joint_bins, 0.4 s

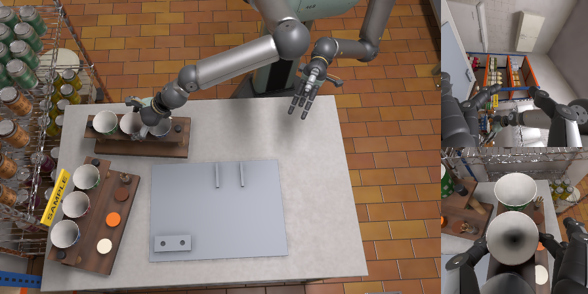R joints 111 -4 106 104 30 13 -13, 391 -718 170, -12 -64 -76, -99 14 3, 67, tips 0 -46 145, 23 86 140, 0 38 147, -23 87 141. L joints 16 3 -68 126 37 -29 172, 465 -180 280, 78 -60 21, -17 13 98, 48, tips 0 34 145, 23 -102 129, 0 -32 147, -23 -101 131. Torso joints 710. Base. Camera 974 -561 1255, -38 9 -92, 21 98 1

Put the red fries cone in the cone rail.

128 128 128 128 128 128 128 157 128 119 128 128 129 127 128 139 128 128 129 127 128 128 128 128 128 128 128 97 128 128 128 128 128 128 128 128 128 128 128 128 128 128 128 128
